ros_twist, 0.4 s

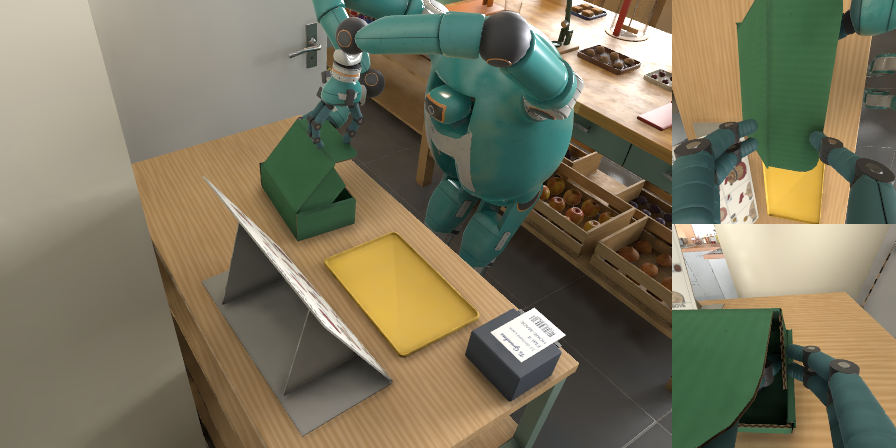R 525 -102 118, 88 0 -48, 1 -100 1, 1, tips 0 -9 145, 12 10 146, -12 10 147. L 510 46 205, 18 -1 -98, -98 5 -18, 56, tips 0 37 145, 12 -37 146, -12 -36 147. Base. Camera 1040 992 888, -38 -66 -65, -87 48 2

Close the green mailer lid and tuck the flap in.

right_twist: {linear: {x: -0.047, y: -0.009, z: 0.025}, angular: {x: 0.07, y: 0.12, z: 0.04}}
right_gripper: {position: 0.027}
right_thumb: {thumb_x: 0.000, thumb_y: -0.031, thumb_z: 0.000}
right_index: {index_x: 0.000, index_y: 0.026, index_z: 0.000}
right_middle: {middle_x: 0.000, middle_y: 0.025, middle_z: -0.001}
left_twist: {linear: {x: 0.001, y: 0.001, z: -0.002}, angular: {x: 0.00, y: 0.00, z: 0.00}}
left_gripper: {position: 0.056}
left_thumb: {thumb_x: 0.000, thumb_y: 0.000, thumb_z: 0.000}
left_index: {index_x: 0.000, index_y: 0.000, index_z: 0.000}
left_middle: {middle_x: 0.000, middle_y: 0.000, middle_z: 0.000}
cmd_vel: {linear: {x: 0.000, y: 0.000}, angular: {z: 0.000}}
